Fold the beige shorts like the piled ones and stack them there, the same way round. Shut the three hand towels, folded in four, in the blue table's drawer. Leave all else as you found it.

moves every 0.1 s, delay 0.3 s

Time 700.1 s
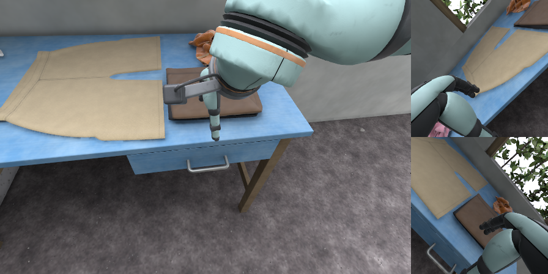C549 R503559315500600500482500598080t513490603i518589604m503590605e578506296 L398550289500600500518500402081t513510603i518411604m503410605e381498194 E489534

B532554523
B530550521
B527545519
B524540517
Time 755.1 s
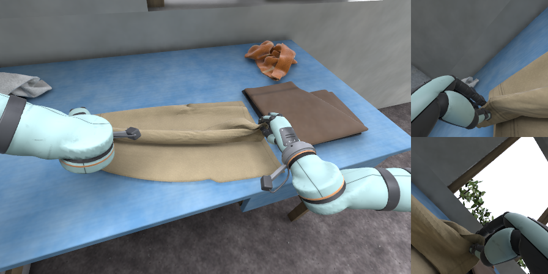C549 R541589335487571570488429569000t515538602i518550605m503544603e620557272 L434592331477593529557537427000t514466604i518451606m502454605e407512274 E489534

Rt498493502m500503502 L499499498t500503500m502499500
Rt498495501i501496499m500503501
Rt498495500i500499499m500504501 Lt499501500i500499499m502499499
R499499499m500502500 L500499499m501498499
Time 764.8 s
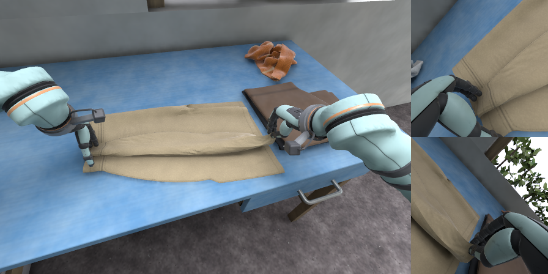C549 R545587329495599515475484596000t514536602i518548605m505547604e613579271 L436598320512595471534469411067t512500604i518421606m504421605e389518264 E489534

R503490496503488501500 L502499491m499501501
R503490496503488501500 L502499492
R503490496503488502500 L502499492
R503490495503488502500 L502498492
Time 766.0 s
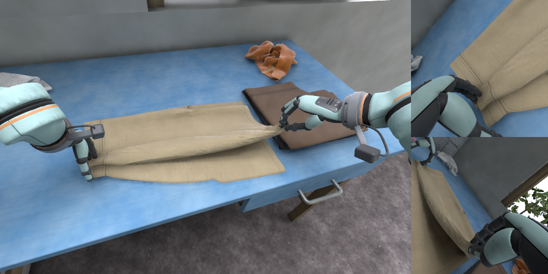C549 R549576325478595521432469567000t515537602i518548606m505546604e617584259 L438598311512595471534469411067t512500604i518421605m503421605e387516261 E489534

hold
R501499496501498501500 L501499497
R502501493502497502500 L501499494
R504503491503495504500 L502498492i500501500
R505504489504493505500 L502498491
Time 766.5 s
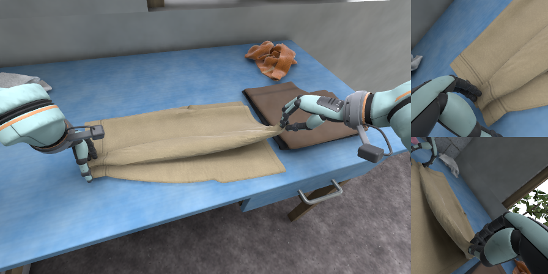C549 R549576325478595521432470566000t515537602i518548606m505546604e617584259 L438598311512595471534469411067t512500604i518421605m503421605e387516261 E489534

R505505488504493505500 L502498490
R504506489503493504500 L502498491
R504507489503494504500 L502499491
R504507489503495504500e491517485 L502499491
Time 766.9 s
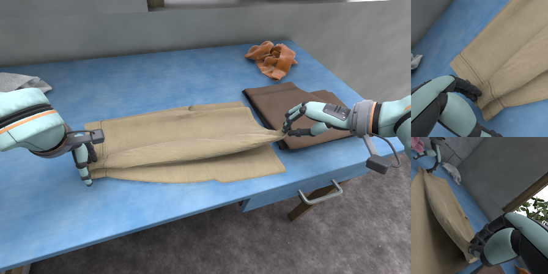C549 R550578321470592524428462558000t516537602i518548606m505546604e615592251 L439598308512595471534469411067t512500604i518421605m503421605e387516260 E489534

R504506489502495504500e491515487 L502498491
R504506489502495504500 L502498492i500500501
R504507490502495504500 L502499492
R504507490502495503500 L502499493
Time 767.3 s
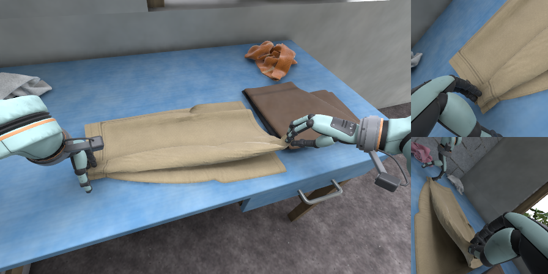C549 R552582317462589526426454550000t516537602i518548606m505546604e612599244 L440597304512595471534469411067t512500604i518421605m503421605e386515259 E489534

R503505492502496502500 L501498494
R502503495501498502500 L501498496i500501500
hold
Li500501499
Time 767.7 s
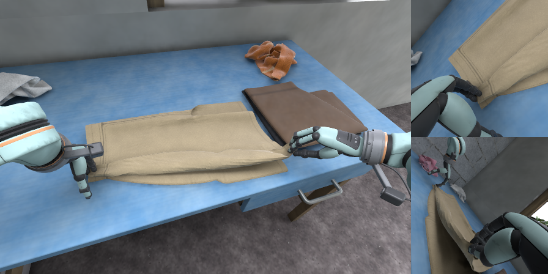C549 R553585313455586526426449542000t516537602i518549606m505545604e609603238 L441597301512595471534469411067t512500604i518421606m503421605e386515258 E489534

hold
hold
R499494499500501499500 L500496498
R498490500499502498500 L500494497
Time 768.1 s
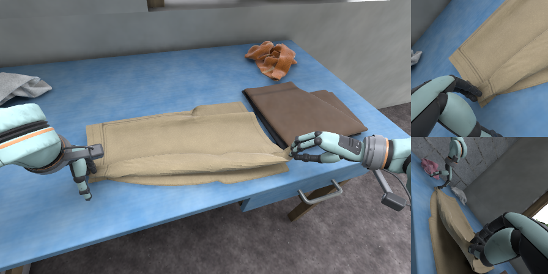C549 R554586312454585525426447542000t516537602i518549606m505545604e608604237 L441597301512595471534468411066t512500604i518422606m503421605e386515258 E489534

R497485502498504497500 L500491497
R496480504498505496500 L500489498
R496478506497505495500 L500489498i500499500e503493498
R495478507497505495500 L500490498
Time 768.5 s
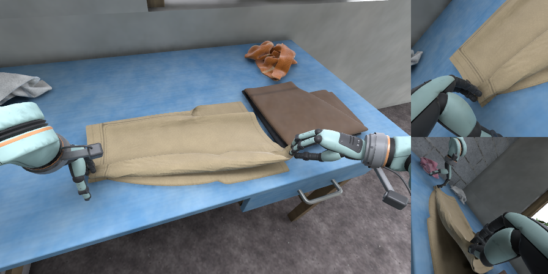C549 R553584313456586525426450544000t516537602i518549606m505545604e611600240 L441596300512595471534468411066t512500604i518422605m503421605e385514257 E489534

R494478509498506496500e509477524 L499491498502502501500
R494477510498507497500e507476525 L497492498504504501500
R493476512497508497500e507471526 L492493497506505501500
R492475515497508497500e506467528 L487493497507506502500
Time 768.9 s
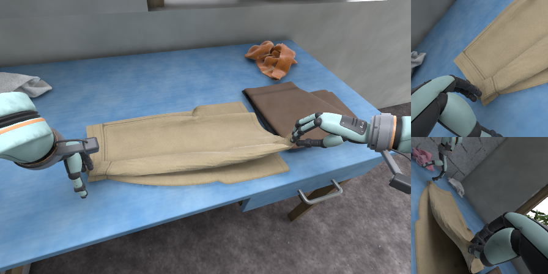C549 R552575316465590524426457552000t516537602i518549606m505545604e617589250 L441591300511595471534469411067t512500604i518421605m503421605e386511255 E489534

R491474517498508497500e504464529 L482494497508507502500
R490475519498508497500e501463529 L479495497508506502500
R489475521497508497500e497462529 L477495498508506502500
R489474522497508497500 L476494498508507502500
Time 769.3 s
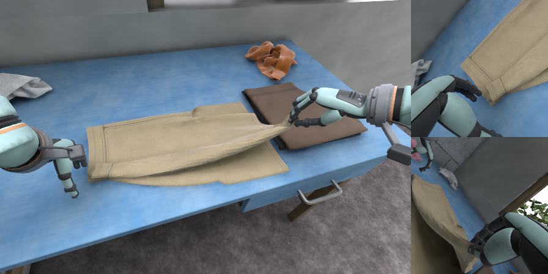C549 R549565323473593524431464563000t516537602i518549606m505545604e621575262 L437589300507598480527479406067t512500604i518421605m503421605e381511248 E489534

R489475522498508497500 L477495498508507502500
R490477522498508497500 L479495499508506502500
R489478522498508498500 L482494501507506502500
R489479522499508499500 L485493503506507501500
